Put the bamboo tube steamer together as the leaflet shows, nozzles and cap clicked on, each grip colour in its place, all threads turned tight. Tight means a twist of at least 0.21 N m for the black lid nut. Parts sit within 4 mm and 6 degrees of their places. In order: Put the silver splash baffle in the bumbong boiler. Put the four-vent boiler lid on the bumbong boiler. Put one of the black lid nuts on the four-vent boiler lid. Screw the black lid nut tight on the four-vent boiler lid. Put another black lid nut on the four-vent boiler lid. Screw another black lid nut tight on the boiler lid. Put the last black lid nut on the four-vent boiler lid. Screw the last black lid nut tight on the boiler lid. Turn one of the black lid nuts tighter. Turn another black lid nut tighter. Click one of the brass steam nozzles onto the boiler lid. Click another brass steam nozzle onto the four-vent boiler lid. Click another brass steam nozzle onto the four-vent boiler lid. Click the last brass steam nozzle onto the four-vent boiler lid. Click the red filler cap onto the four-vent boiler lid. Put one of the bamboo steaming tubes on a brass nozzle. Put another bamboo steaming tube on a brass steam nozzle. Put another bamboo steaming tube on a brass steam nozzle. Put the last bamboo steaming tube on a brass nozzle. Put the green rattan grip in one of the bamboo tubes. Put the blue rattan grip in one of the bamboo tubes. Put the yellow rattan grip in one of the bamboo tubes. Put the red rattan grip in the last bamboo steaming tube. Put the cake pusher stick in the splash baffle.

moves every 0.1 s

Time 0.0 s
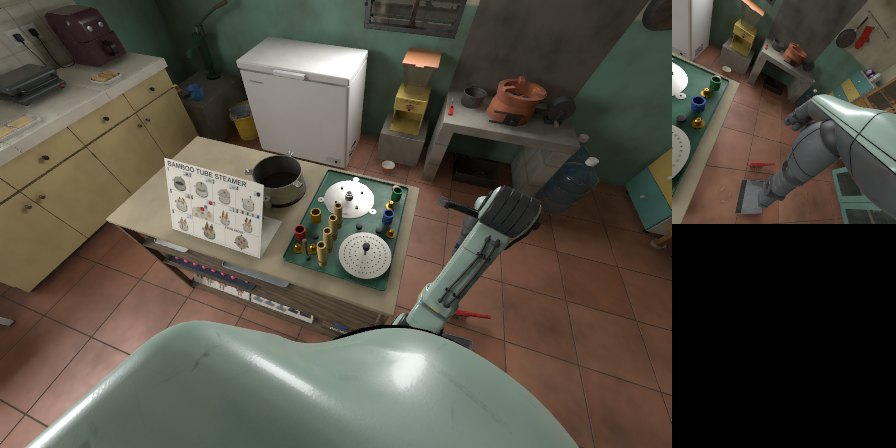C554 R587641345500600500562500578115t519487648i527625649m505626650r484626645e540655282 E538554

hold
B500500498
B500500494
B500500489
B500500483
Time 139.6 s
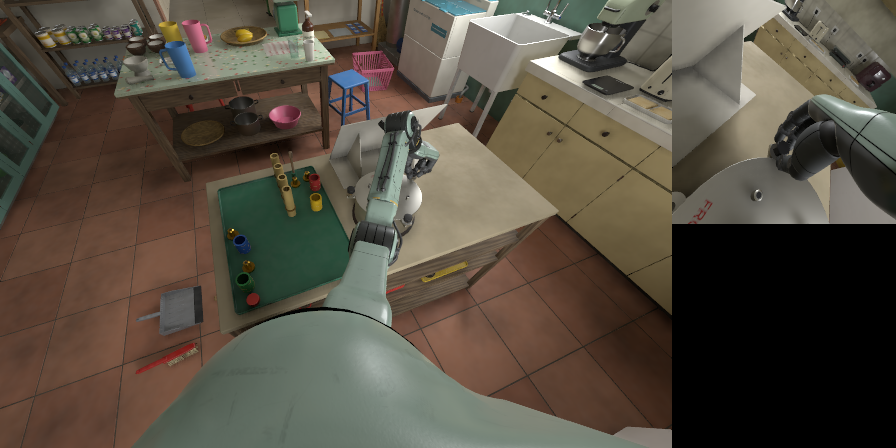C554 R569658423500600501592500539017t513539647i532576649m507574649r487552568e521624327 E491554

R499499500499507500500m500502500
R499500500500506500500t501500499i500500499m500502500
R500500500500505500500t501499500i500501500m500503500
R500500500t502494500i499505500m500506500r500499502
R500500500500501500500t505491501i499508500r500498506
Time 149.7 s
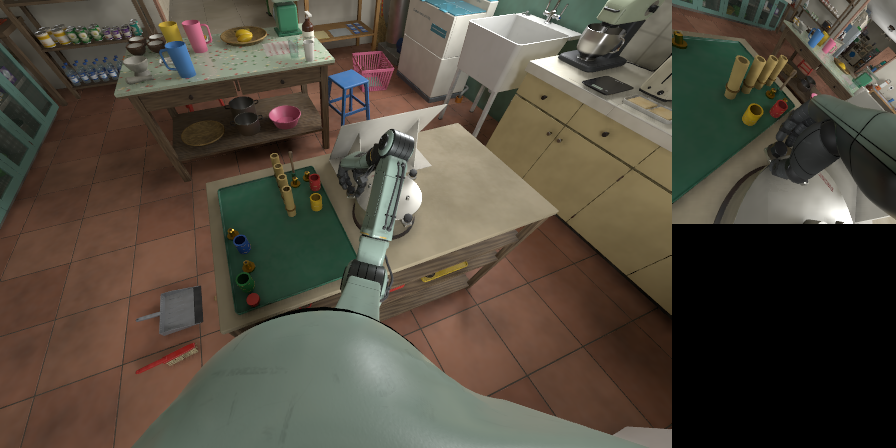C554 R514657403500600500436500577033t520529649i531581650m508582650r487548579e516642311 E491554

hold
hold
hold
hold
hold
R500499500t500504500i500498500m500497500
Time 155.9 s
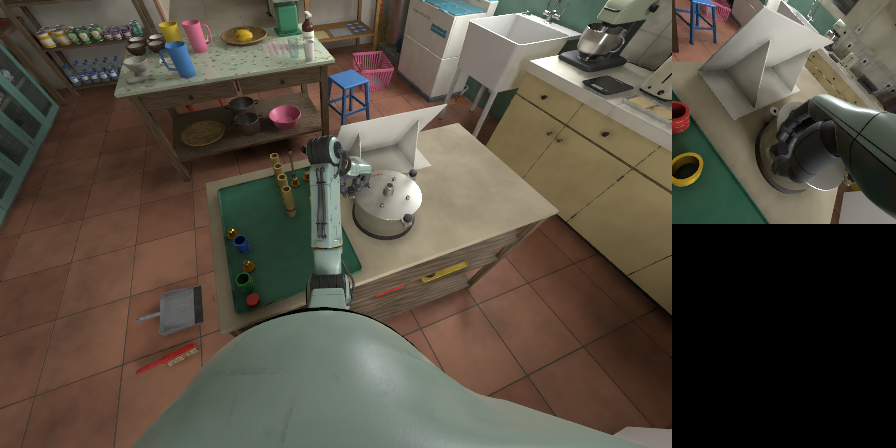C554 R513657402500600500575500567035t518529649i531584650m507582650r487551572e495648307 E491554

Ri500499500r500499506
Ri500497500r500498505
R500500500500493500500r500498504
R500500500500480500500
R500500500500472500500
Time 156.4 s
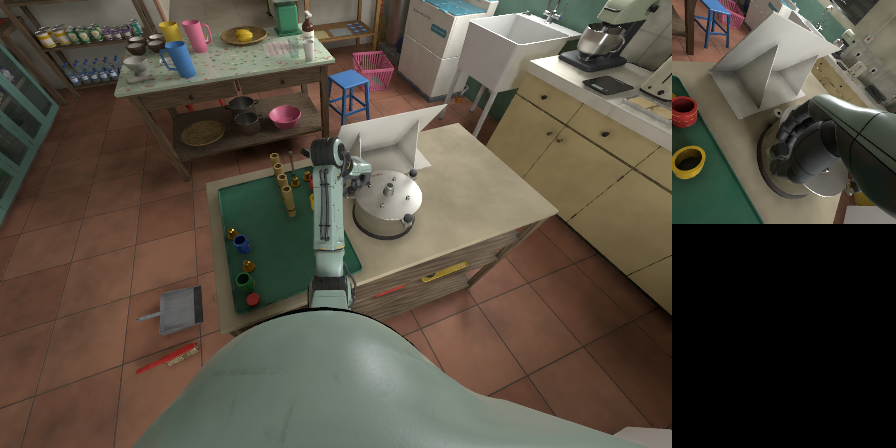C554 R512657402500600500564500577034t519529649i531583650m508582650r487548579e497649305 E491554

R501500500500470500500r500500501
R501500500500470501500
R500500499500470501500
R500499499501477501500
R501499500501489501500
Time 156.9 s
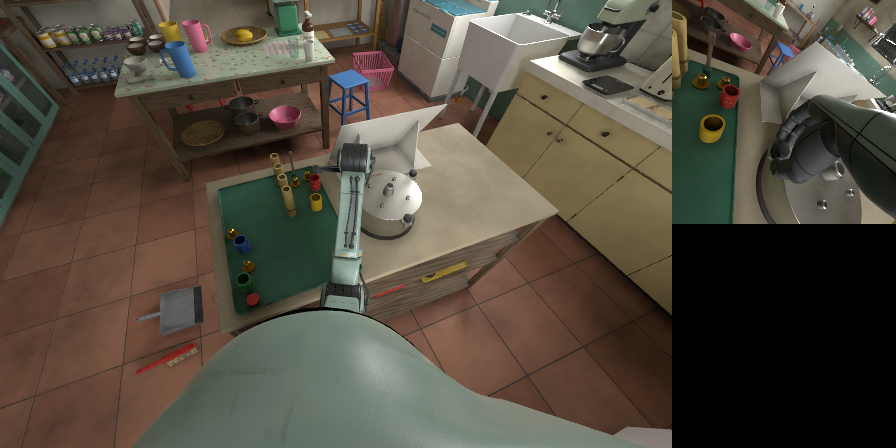C554 R512657402500600500517500599034t519529649i531582650m508582650r487548580e504651302 E491554

R501500500500497500500
hold
hold
hold
Rt500502500i500499500m500497499
Rt500505500i500496500m500494499
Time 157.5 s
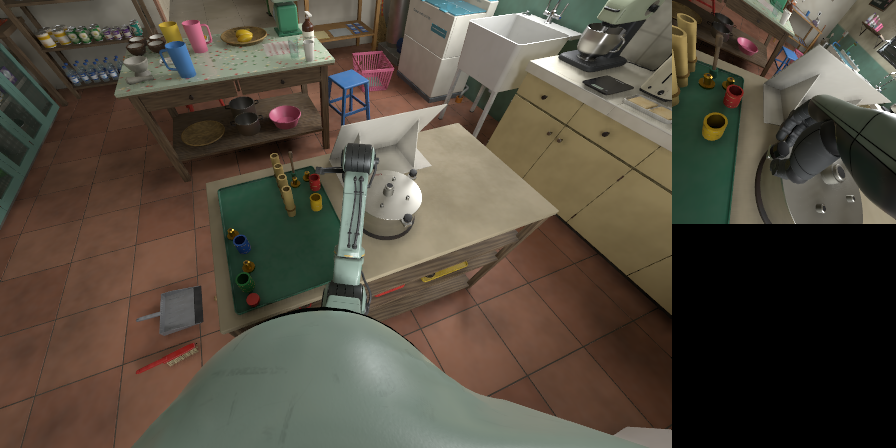C554 R513657402500600500514500599032t519530649i531582650m508581650r487548580e505651302 E491554

Ri500496500m500495500
Rt500504500i500496500m500496500
Rt500504500i500496500m500499500
Rt500504500i500496500m500501500
Rt500504500i500495500m500501500
Rt500505499i499498499m500497499
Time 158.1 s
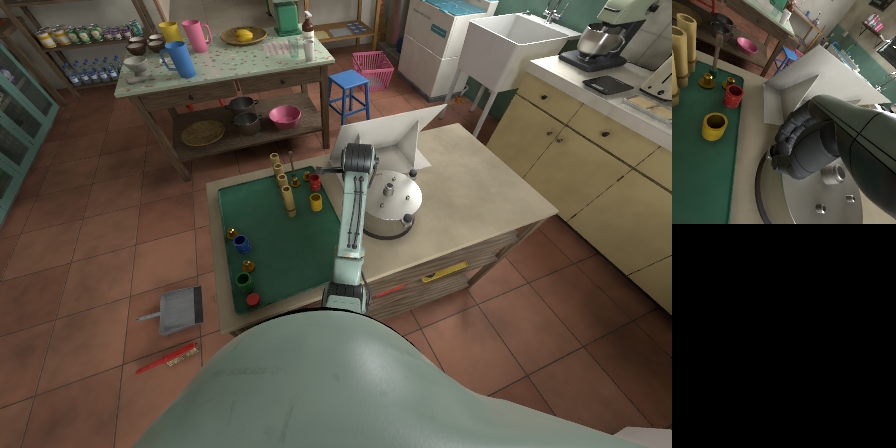C554 R513657402500600500514500599021t520537649i531576650m508578650r487548580e505651302 E491554

Rt502517495i498492498m500491497r500500497
Rt503528489i498487495m499486494r500500496
Rt503530488i498484495m499485494
Rt502524492i498487496m499488496r500500496
Rt502521493i498488496m500489496
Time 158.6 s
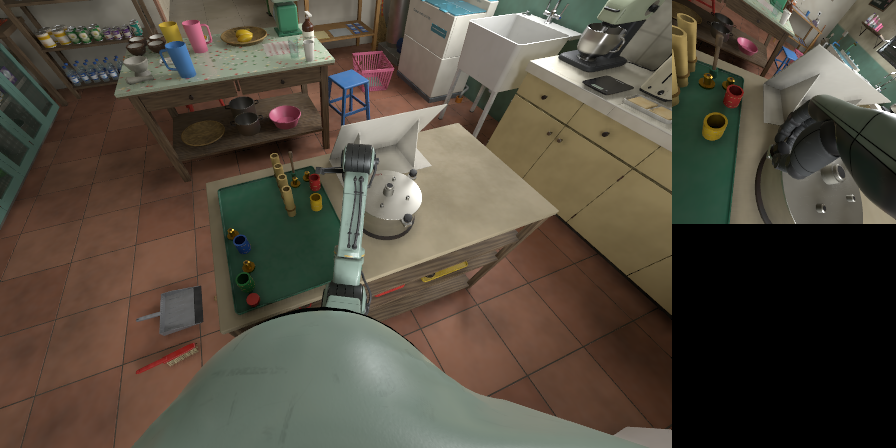C554 R513657402500600500514500599017t520539648i531575650m508575649r487548574e505651302 E491554

Rr500500497
Rm500490496r500501497
hold
Rr500501497
hold
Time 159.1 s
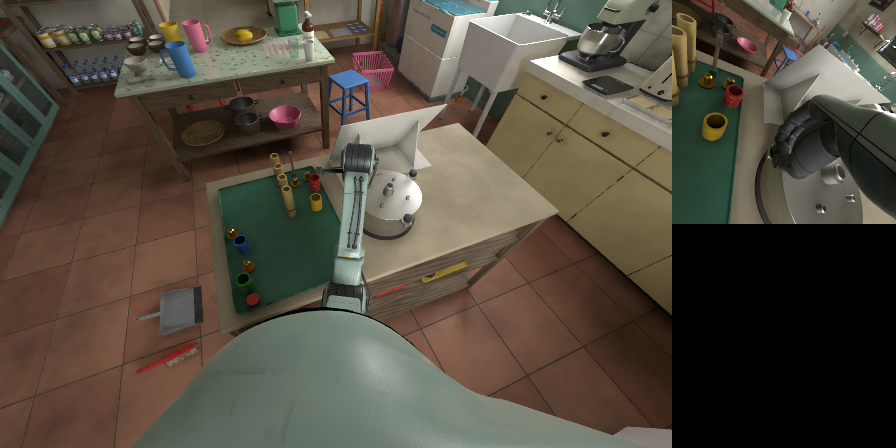C554 R513657402500600500514500599018t520538648i531575650m508575649r487550570e505651302 E491554

R500499500500501500500r500501497
R499500500500508500500
R499500500500515500500
R500499500500518500500t503523492m499489496r500501499
R500499500500518500500t504522493
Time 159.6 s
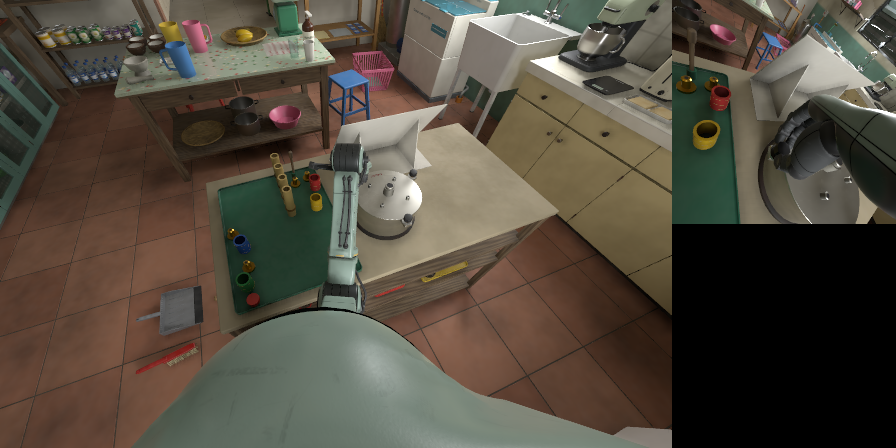C554 R512657402500600500535500594017t516539648i532574649m508576650r487551567e502651302 E491554

R500499500500514500500t507524491i497488496m499487495
R501499500500509500500t509527490i497487496m499485494
R501499500500507500500t511530488i497486495m499483493
R501499500500507500500t511531488
R501499500500507500500m500484493
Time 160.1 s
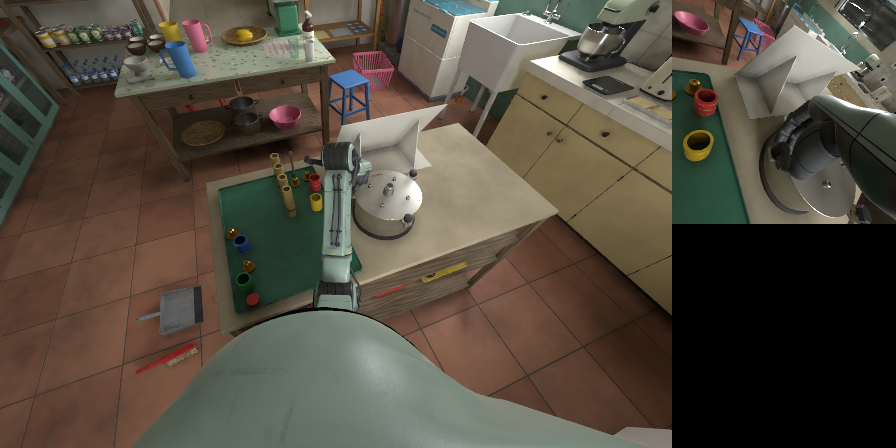C554 R512657402500600501550500587016t514539648i532573649m507576650r487551567e500650303 E491554

R501499500499507500500t513530488
R501499500499507500500
R501499500500507500500
R501499499500507499500t515531488
R501499499500507500500
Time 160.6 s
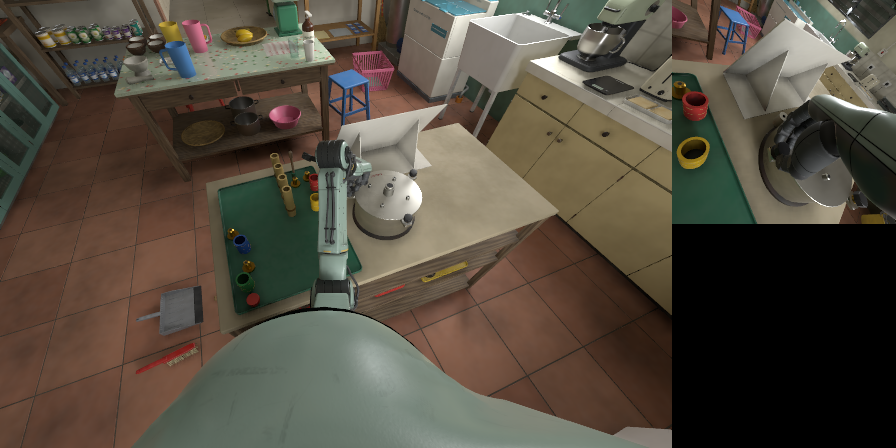C554 R512657402500600500560500580016t513539648i532573649m508576650r487551567e498650304 E491554

R500500500500498501500
hold
Rt516531488i496486495
hold
Rt517531487i496485494
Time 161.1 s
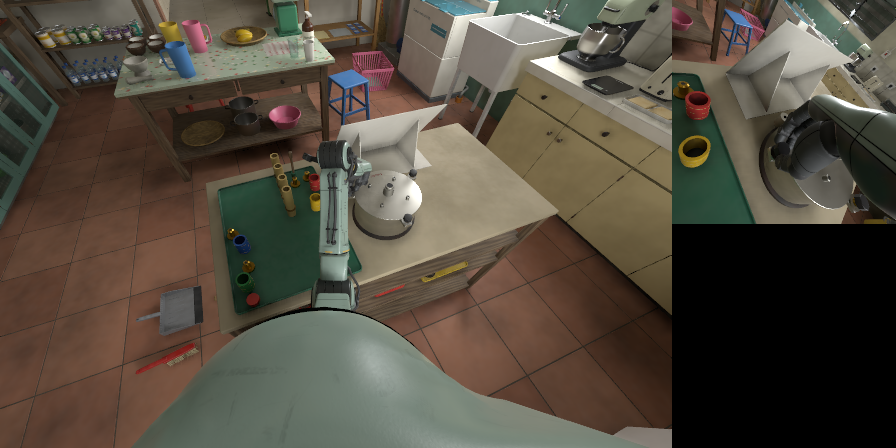C554 R512657402499600501557500582016t514539648i532573649m507576650r487551567e498650304 E491554

R501500500500502499500t509516496i498492498m500492497
R501500500499505499500t499500500i501500500m500499500
R501500500499507499500t500499500i500501500m500501500
R500500500500508500500
R500500499500507500500t501500500i499501500m500501500
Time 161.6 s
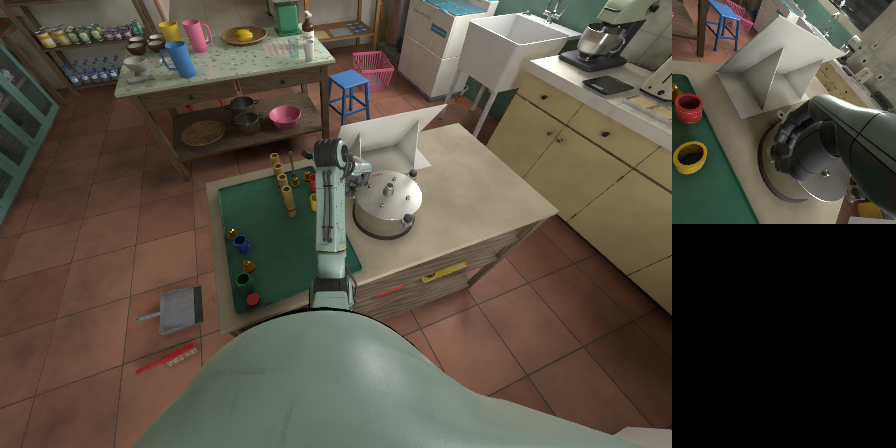C554 R512657402500600500565500576020t513537648i532575650m508577650r487551567e497649305 E491554

R500500499499505500500i500501500m500501500
R500500500500504500500t501496500i500504500m500505500r500500501
Rt503492500i499508500m500508500r500498506
Rt504493500m500506500
Rt504496500i499503500m500501500r500499506
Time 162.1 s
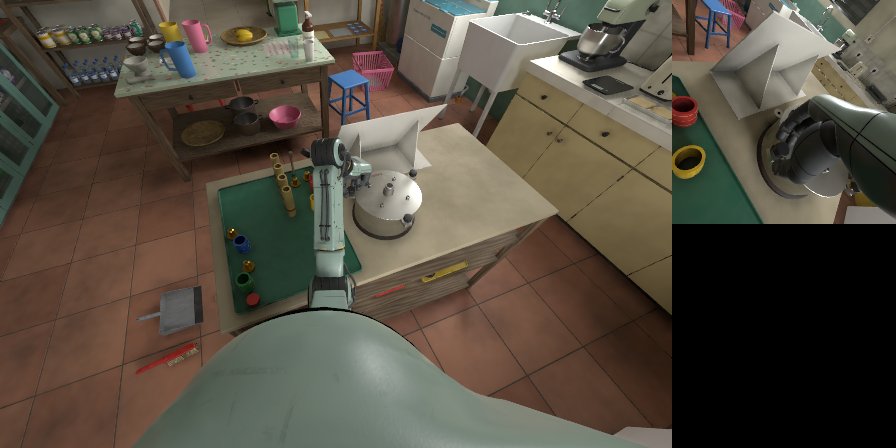C554 R512657402500600500568500573035t517530648i531583650m508585650r487549573e496649306 E491554

Rr500499507
hold
Rr500499504
Rt501500501
hold
R499500500
hold
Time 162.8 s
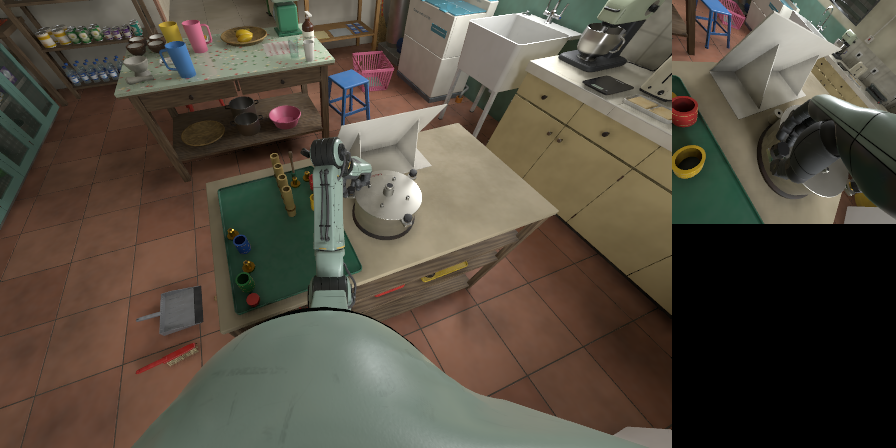C554 R512657402500600500568500573035t519529649i531583650m508583650r487548579e496649306 E491554

hold
hold
R501491499499499500500t500497500i500503500m501503500
R503483498499497500500t500494500i500506500m501506500
R509480494500492500500t500493500i500507500m500506500
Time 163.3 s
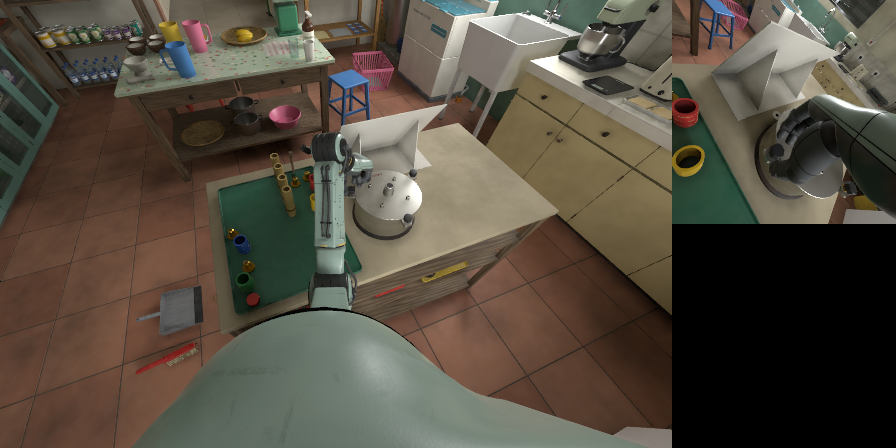C554 R513652401500600500565500576043t519525649i531587650m508587650r487548579e497647307 E491554

R515482489500487500500m500504500
R520486486500484500500
R524490484500483500500
R525494483500483500500
R525496483500483501500
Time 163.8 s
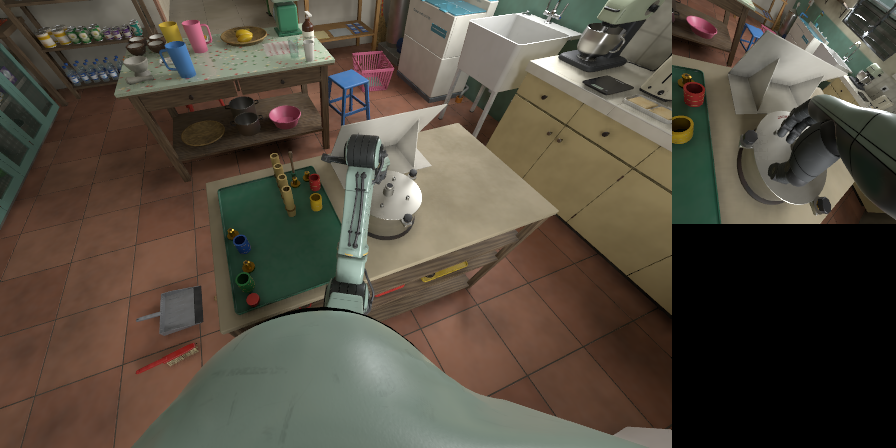C554 R525646393501600500538499592049t519522649i531590650m508590650r487548579e506650304 E491554

R525497482499483501500
R526497482499483500500
R526497482500483500500
R526497482500483500500
R525497482499483501500
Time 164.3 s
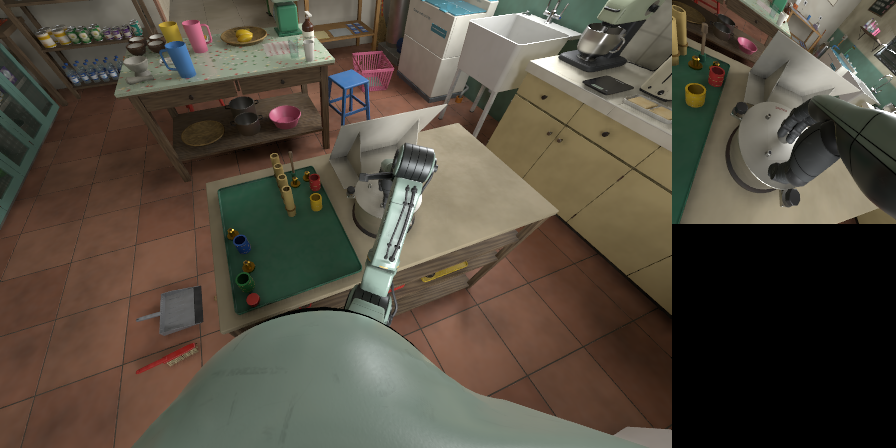C554 R539645383501600500506500600049t519522649i531590650m508590650r487548579e518651299 E491554

R525497483499483501500
R526498483500484500500
R525498482500484500500
R523500483499484501500
R521502486499486501500
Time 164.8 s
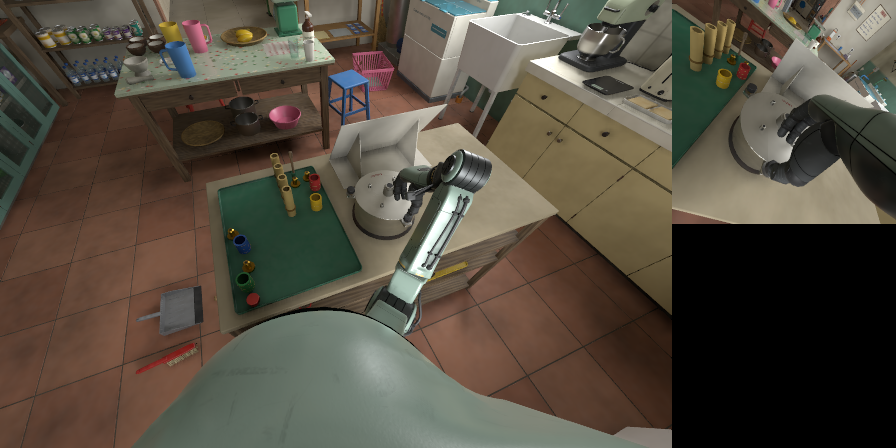C554 R553644373500600500474500597049t519522649i531590650m508590650r487548579e531648296 E491554

R515507490500491500500
R508510494500495500500
R503507498
hold
R500500500
hold
